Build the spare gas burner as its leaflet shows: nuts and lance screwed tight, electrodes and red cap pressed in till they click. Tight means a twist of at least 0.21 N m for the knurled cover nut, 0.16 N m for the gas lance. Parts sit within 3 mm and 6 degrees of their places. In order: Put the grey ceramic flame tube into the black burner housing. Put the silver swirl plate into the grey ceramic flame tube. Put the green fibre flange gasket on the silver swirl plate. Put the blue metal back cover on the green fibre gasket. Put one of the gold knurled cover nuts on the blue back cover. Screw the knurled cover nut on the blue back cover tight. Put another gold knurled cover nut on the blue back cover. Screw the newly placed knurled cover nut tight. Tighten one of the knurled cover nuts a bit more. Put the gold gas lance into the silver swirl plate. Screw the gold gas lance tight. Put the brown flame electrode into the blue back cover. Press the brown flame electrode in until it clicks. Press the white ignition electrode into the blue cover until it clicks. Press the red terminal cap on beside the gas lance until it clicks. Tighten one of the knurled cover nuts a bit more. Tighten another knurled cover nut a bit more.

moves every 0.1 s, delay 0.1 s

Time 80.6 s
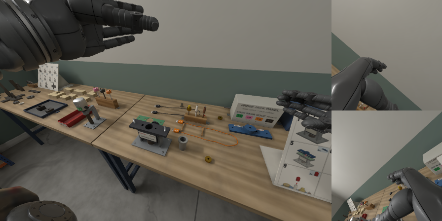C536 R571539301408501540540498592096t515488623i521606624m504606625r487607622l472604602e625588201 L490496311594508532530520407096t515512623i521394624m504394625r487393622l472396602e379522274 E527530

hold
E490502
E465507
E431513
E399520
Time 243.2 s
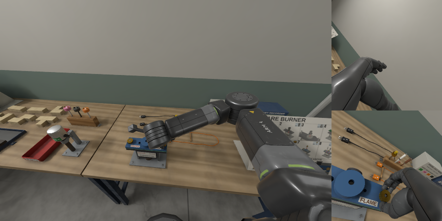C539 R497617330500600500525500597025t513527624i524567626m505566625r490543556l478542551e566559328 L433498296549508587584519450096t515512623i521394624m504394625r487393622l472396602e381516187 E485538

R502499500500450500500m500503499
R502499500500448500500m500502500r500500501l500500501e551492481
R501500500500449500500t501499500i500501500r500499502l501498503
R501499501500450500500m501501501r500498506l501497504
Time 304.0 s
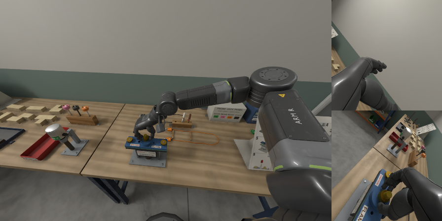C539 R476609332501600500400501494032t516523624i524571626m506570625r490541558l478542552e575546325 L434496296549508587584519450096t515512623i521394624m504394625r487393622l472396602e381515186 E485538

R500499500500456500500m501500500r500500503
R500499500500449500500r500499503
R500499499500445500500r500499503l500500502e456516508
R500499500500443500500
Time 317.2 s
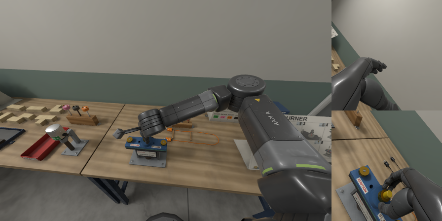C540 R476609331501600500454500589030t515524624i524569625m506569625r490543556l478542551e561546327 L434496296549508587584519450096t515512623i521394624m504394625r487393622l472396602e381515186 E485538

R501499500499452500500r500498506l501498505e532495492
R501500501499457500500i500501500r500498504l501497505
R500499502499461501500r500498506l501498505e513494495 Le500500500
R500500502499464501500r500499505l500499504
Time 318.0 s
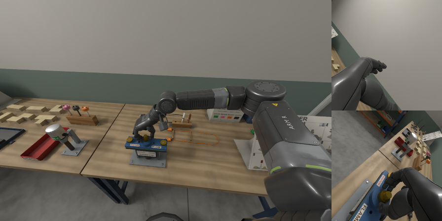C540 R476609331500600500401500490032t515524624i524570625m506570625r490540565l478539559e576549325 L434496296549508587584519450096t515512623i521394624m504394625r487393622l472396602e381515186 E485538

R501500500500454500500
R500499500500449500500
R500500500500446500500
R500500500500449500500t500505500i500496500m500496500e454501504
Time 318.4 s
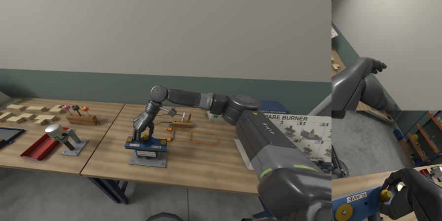C540 R476609331500600500429500430032t515524624i524570625m506570625r490540566l478539560e566562327 L434496296549508587584519450096t515512623i521394624m504394625r487393622l472396602e381515185 E485538

R500499500500459500500
R501499500501472500500t500505500i500496500m500496500
R502500500501487500500t500499500i500496500m500496500
R502500500t500505499i500499500m500499500l501500499
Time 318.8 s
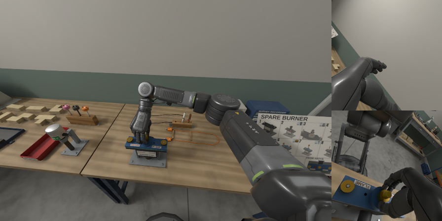C540 R476609331499600500474499404024t515526625i524566625m506565625r490540566l478539560e550563328 L434496296549508587585519450096t515512623i521394624m504394625r487393622l472396602e382515185 E485538

Rt501511497i499497499m500497499r500500497l501500497
Rt502517495i499495498m500495497
R501499500500505500500i499494498r500500497
R501499499500516500500t502516495i499492498m500493497r500500497l501500497
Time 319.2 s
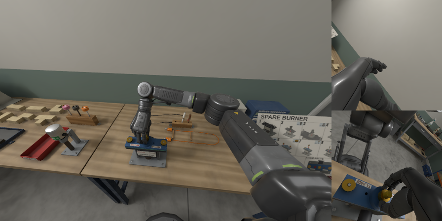C540 R476609331500600500473500404021t515529624i523566625m506565624r490540563l479539557e550563328 L434496296549508587584519450096t515512623i521394624m504394625r487393622l472396602e382515185 E485538

R501499499500530500500t502516496e528498500
R501499499500544500500t502517495r500500497
R501499499500552500500m499493498r500500497l500500498
R501499499500553501500i499492498l500500498e545491493
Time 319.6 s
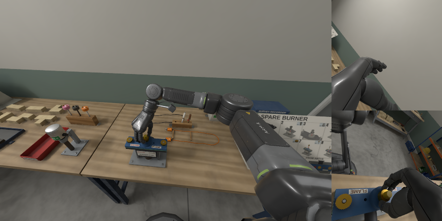C540 R476610332501600500431501428021t515529624i524565625m506565624r490540560l479539555e560562328 L434496296549508587584519450096t515512623i521394624m504394625r487393622l472396602e381515185 E485538

R501499500500551501500r500501497l500501498e537480493
R501499500500546501500
R500499500500541501500
R500499500500539500500m500492497r499501499l500501499e507477497
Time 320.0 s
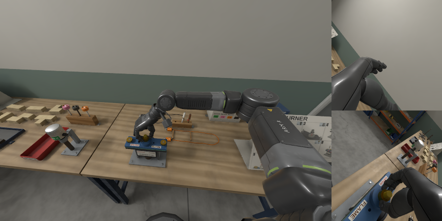C540 R476609332500600501400500496021t514529624i524565625m506565625r490541557l479540552e577554325 L434496296549508587584519450096t515512623i521394624m504394625r487393622l472396602e381515186 E485538

R500499500500538500500e500474498
R500500499500537500500
R500499500500539500500r500501499l500501499
R500499500499542500500
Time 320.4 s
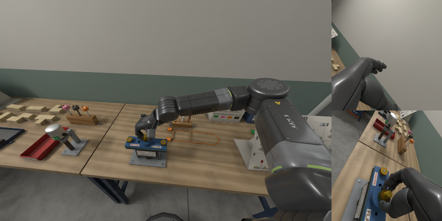C540 R476609331501600500412500548021t514529624i524565625m506565625r490542557l478541551e575547325 L434496296549508587584519450096t515512623i521394624m504394625r487393622l472396602e381515185 E485538

R500499500500546500500
R500499500500551500500e463499508
R500499500500554500500
R500499501500556500500e448499505
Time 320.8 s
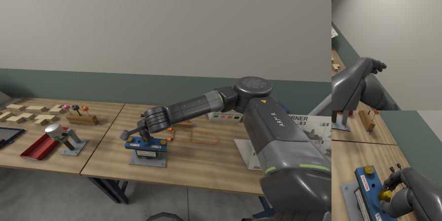C540 R476609331500600500455500589021t514529624i524565625m506565625r490542556l478542551e566547327 L434496296549508587584519450096t515512623i521394624m504394625r487393622l472396602e381515185 E485538

R501499501500553499500t502512497i499494498m500495498r500501500
R501499500500545499500t501504499i500498499m500498499r500501500
R501499500500531499500t500499500i500501500m500501500r500499500e470497498
R501499501500505499500t500499500i500502500m500501500r500499500e491484498
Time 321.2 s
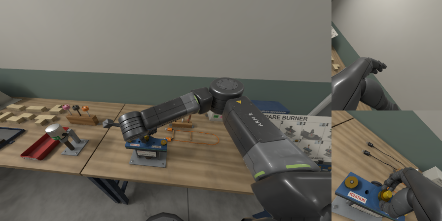C540 R476609331499600500525500597023t514528624i524566625m506566625r490543556l478542551e545548328 L434496296549508587585519450096t515512623i521394624m504394625r487393622l472396602e382515186 E485538

R502499501500481499500t501498500i500502500m500502500
R502500500499462500500t501498500i500503500m500502500
R502500500499451500500t500498500m500503500
R502500500500446500500
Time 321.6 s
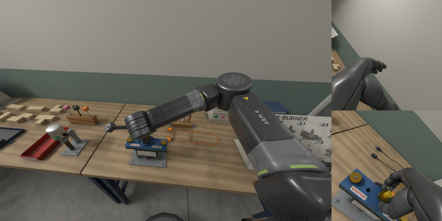C539 R476610331500600500489500599027t514526624i524568625m506568625r490542556l478542551e552544328 L434496296549508587584519450096t515512623i521394624m504394625r487393622l472396602e382515186 E485538

R501499500500446500500t500498500i500501500r500498502l500499501
R501500500500449500500m500501500r500499506l501498505
R501499501500452500500t501499500i500501500r500499505l500499504e531498492
R501500501499457500500r500500504l500499503
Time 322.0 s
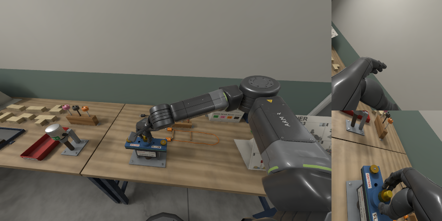C540 R476610331501600500419501558031t514524624i524570625m506570625r490540561l479540554e573545325 L434496296549508587584519450096t515512623i521394624m504394625r487393622l472396602e381516186 E485538

R500499501499462501500r500500502l501498503
R500499501499464501500r500500502l501498503
R500499502500464501500r500500502
R500499502500464501500r500500502l500500502e499530503
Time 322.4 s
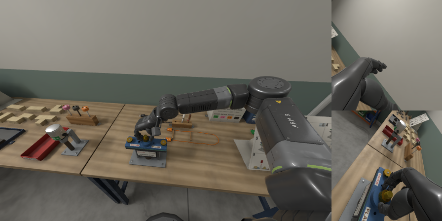C539 R476610331501600500401501515031t515524624i524570625m506570625r490540563l479538557e576546324 L434496296549508587584519450096t515512623i521394624m504394625r487393622l472396602e381516186 E485538

R500500501500464500500r500500502e494543504
R501500500500459500500r500500502
R501500500500453500500l500501501
R500499500500449500500
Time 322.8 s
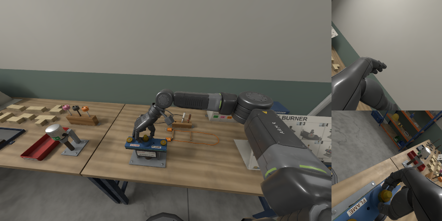C540 R476610331500600500413500451031t515524624i524570625m506570625r490540566l479538559e570561326 L434496296549508587584519450096t515512623i521394624m504394625r487393622l472396602e381516186 E485538

R500500500500446500500
R500500500500450500500t500504500i500496500m500496500
R500499500500460500500
R501499500501474500500t500504500i500496500m500496500
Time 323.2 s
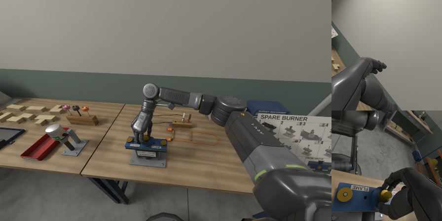C540 R476610331500600499463499407027t515526624i524567625m506567625r490540566l479539560e553564328 L434496296549508587585519450096t515512623i521394624m504394625r487393622l472396602e382515185 E485538

R501499500501487500500t500499500i500496500m500496500
Rt500504499i499500500m500499500
Rt501510498i499497499m500497499r500500498l500500498
Rt501516496i499495498m500495498r500500497l501500497
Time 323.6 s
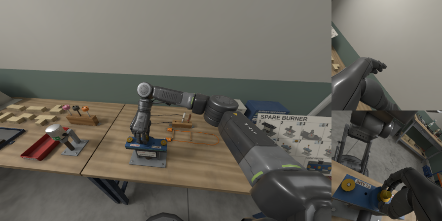C540 R476610331499600500474500403024t515527624i524566625m506565625r490540566l479539559e549564328 L434496296549508587584519450096t515512623i521394624m504394625r487393622l472396602e382515186 E485538

R501500500500507500500i499494498m500495497e506497501
R501500500500518500500t501516496i499492498m500493497r500500497l501501497
R502499499500532500500r500500497
R502499499500545500500i499492498l500500498e544500497
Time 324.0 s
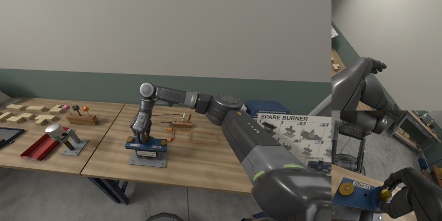C540 R476610331500600500459500409021t515528624i524565625m506564624r490540562l479540556e552563328 L434496296549508587584519450096t515512623i521394624m504394625r487393622l472396602e382515185 E485538

R501500500500552500500t502517495r500500497l500500498
R501500500500553501500t503517495m500493498l500500498e544491493
R501499500500551501500r500501497l500501498e537480493
R501500499500545501500
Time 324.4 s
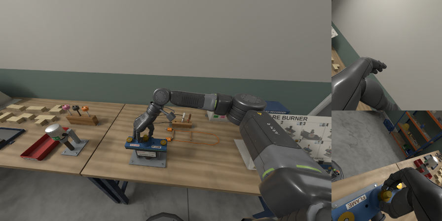C540 R476610332500600500405501468021t514529624i524565625m506565625r491540559l479540553e573559326 L434496296549508587584519450096t515512623i521394624m504394625r487393622l472396602e381516186 E485538

R501500499500541501500
R501500499500538500500t504517495i499492498m500492497r499501499l500501498
R501500499500538500500e502495499
R501500499500538500500
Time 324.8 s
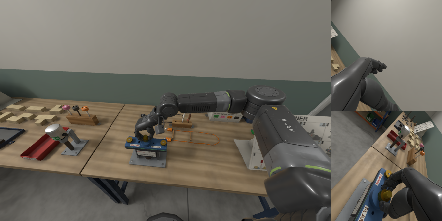C540 R476610331500600500403500524021t514529624i524565625m506565625r490541557l478541551e578553324 L434496296549508587584519450096t515512623i521394624m504394625r487393622l472396602e381515185 E485538

R501500499500541500500t505517495r500501499
R500500499500545499500
R500500500500549499500
R500500500500552500500
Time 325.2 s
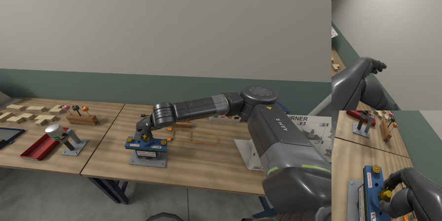C540 R476610331500600500429500571021t515529624i524565625m507565625r490542556l478541551e574554326 L434496296549508587584519450096t515512623i521394624m504394625r487393622l472396602e381515185 E485538

R500500500501555500500e449501507
R499500500501555499500
R499500500500550499500e448491501
R500500500500542499500e457478498
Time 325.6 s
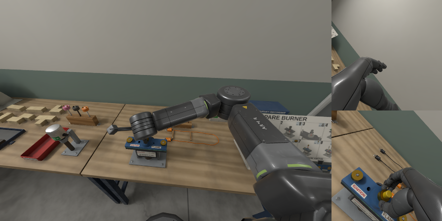C539 R476610331499600500506500600021t515529624i524565625m507564625r490542556l478541551e551554329 L434496296549508587585519450096t515512623i521394624m504394625r487393622l472396602e381516186 E485538

R500499500500529499500e468475496
R500499500500514498500
hold
hold
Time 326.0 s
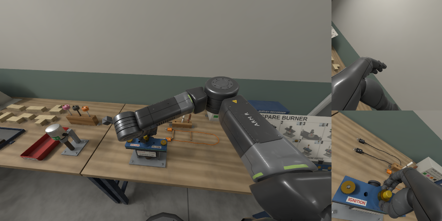C540 R476610331500600500532500595021t515529624i524565625m507564625r490542556l478541551e543548327 L434496296549508587584519450096t515512623i521394624m504394625r487393622l472396602e382515186 E485538

R500499501500500500500
R500499501500495500500t502509498i499495499m499495499
R500499501500483500500t500501500i500499500m500499500
R500500501500469500500t500499500i500501500m500501500e526493501
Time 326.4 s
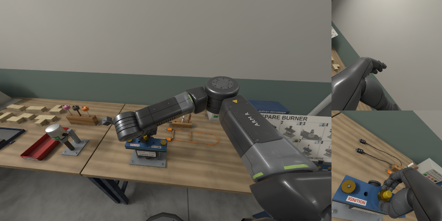C539 R476610331500600500522500598022t516528624i524565625m506565625r490542556l478541551e545547328 L434496296549508587584519450096t515512623i521394624m504394625r487393622l472396602e382515186 E485538

R501500501500455500500t499499500i500502500m501502500
R502500500500446499500t500498500i500503500m500502500
R502499500500444500500t500498500i500503500m500502500e553499495
R502499501500446500500t500497500m500502500
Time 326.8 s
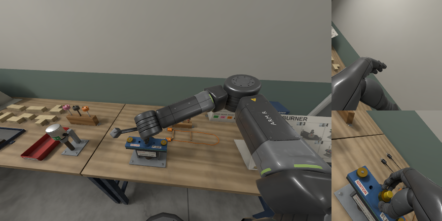C539 R476610331501600500462500593026t515526624i524568625m506567625r490542556l478541551e558546328 L434496296549508587584519450096t515512623i521394624m504394625r487393622l472396602e382515186 E485538

R501499501500450500500t500498500m500502499e537495492
R501500501499453500500i500501500r500499502l500498502e525491492
R501499501499458500500t500499500m500501500r500498506l500498505 Le501501500
R501499501499463501500l500499504
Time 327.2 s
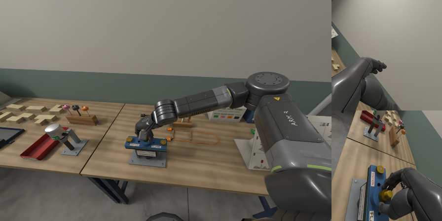C540 R476609331501600500408501539030t515524624i524569625m506569625r490541558l478540553e575541324 L434495296549508587584519450096t515512623i521394624m504394625r487393622l472396602e382515185 E485538

R500499501500464501500i500501500r500500504l501500503
R501502502500464500500r500501503l501500502
R500499502500464500500r500500502l500500502e496520504
R500499501500463500500r500500502
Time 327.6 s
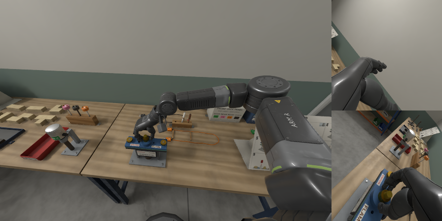C540 R476610332501600500400501496031t515524624i524570625m506570625r490541563l479540556e576545324 L434496296549508587584519450096t515512623i521394624m504394625r487393622l472396602e381515186 E485538

R500500500500459500500m500501500r500500502l500500502
R501500500500453500500r500500502e472520507
R500499500500447500500
R500499500500445500500l500500501
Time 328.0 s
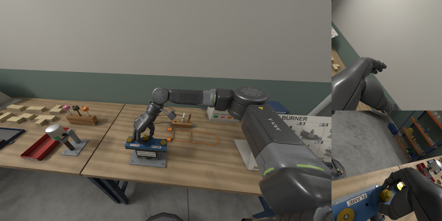C539 R476610332500600501428501430032t515524624i524570625m506571625r490541566l478540558e564557328 L434496296549508587584519450096t515512623i521394624m504394625r487393622l472396602e381516186 E485538

R500500499500444500500e446505504
R500500500500443500500
R501499500500448499500t500505500i500495500m500495500e448496497
R501499500501459499500i500490500m500490500
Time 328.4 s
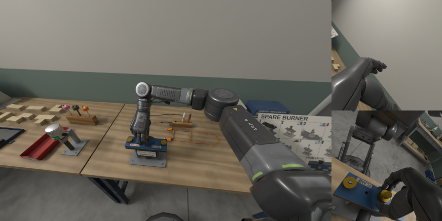C540 R476609331499600499490499400032t515524624i524570625m506571625r490541566l478540559e548558328 L434496296549508587584519450096t515512623i521394624m504394625r487393622l472396602e382515185 E485538

R502499501501473499500i500496500m500495500
R502500501501487500500t500499500i500495500m500495500
R502500501t500506499i499497499m500498499
Rt501517495i498491497m500493497r500500498l501500499
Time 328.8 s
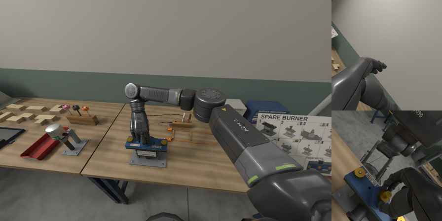C540 R476610331499600499523500403024t515525625i524565626m506564626r490541566l478540559e537557327 L434496296549508587584519450096t515512623i521394624m504394625r487393622l472396602e382515186 E485538

Rt502527491i498487496m499489495r500500497l501500497
R501500501500506499500t503529489i498486495m499488494
R501499500500516500500t503528490i498485495m499487494r500500497
R501499500500528500500t504527490m500487495r500500497l501501498e525500503
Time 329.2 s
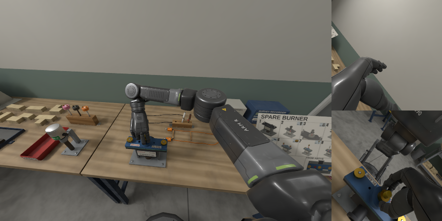C540 R476610331500600500513500401020t514529624i524564625m506563624r490540563l479540556e539558327 L434496296549508587584519450096t515512623i521394624m504394625r487393622l472396602e382515185 E485538

R502499500500539500500m500488495l501501498
R502499500500546500500t504520494i498489497m500492497r500500497l500500498
R502499500500548501500t504521493i497488496m500490496l500500498e546498501
R502499500500548501500t505524492i497487496m500489496r500501497l500500498
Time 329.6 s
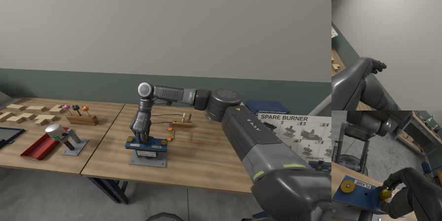C540 R476610331500600500454500411020t514528624i524564625m506563625r490540559l479540554e555558328 L434496296549508587584519450096t515512623i521394624m504394625r487393622l472396602e382515185 E485538

R502499499500548501500t505527490i497485495m500488495l500501498
R502499499500548500500e539486494
R502499499500548500500r499501498l500501499
R501499499501545500500t506527490l500501499e524468493
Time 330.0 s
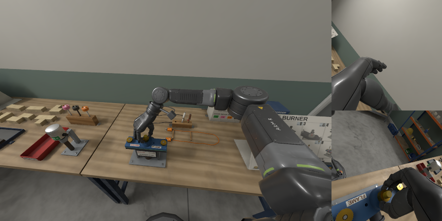C540 R476610331501600500412501453020t514529624i524564625m506563625r490541557l479541552e568555327 L434496296549508587584519450096t515512623i521394624m504394625r487393622l472396602e381515185 E485538

R501499499501540501500
R502499499500535501500e505465493
R501499499500531501500
R501499499500529500500
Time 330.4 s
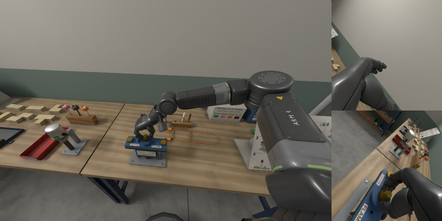C540 R476610331500600500401500512020t512529624i524563625m506564625r490542556l478542551e575539323 L434496296549508587584519450096t515512623i521394624m504394625r487393622l472396602e382515185 E485538

R501499499500521500500
Rt511527490m499486494r500501500
hold
R501499501
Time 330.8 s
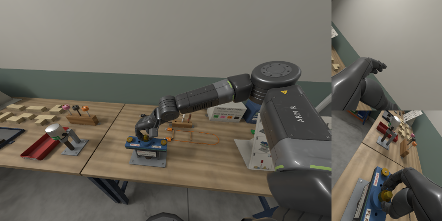C540 R476610331500600500405500530019t510529624i524562625m506564625r490542556l478542551e574535323 L434496296549508587584519450096t515512623i521394624m504394625r487393622l472396602e382515185 E485538

hold
R501499501500504500500t513527490
R501499501500510500500
R501499501500513500500
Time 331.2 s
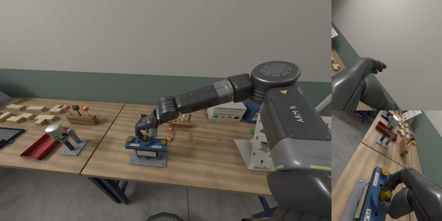C540 R476610331500600500406500533019t511529624i524562625m506564625r490543556l478542551e573535323 L434496296549508587584519450096t515512623i521394624m504394625r487393622l472396602e382515186 E485538

R501499501500514500500
R501499501500511500500
Rt513527490i497486495
hold
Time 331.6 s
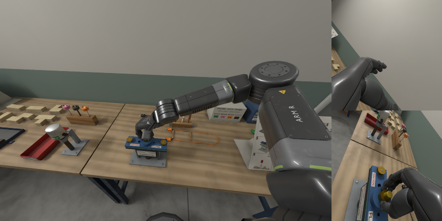C540 R476610331500600500412500548019t512529624i525562625m506564625r490543556l478542551e572535323 L434496296549508587584519450096t515512623i521394624m504394625r487393622l472396602e382515186 E485538

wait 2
Rt514527490m499485494
hold
R502499501
hold
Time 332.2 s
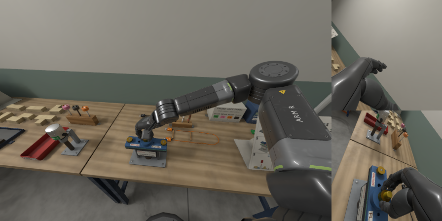C540 R476610331500600500412500547019t514529624i525562625m506563625r490543556l478542551e572535323 L434496296549508587584519450096t515512623i521394624m504394625r487393622l472396602e382515186 E485538

hold
Rt509520494i497490497m500490496
R501499501500500500500t502506499i499497499m500497499
Rt500499500i500501500m500501500
R501499501500500500500t500499500i500501500m500501500
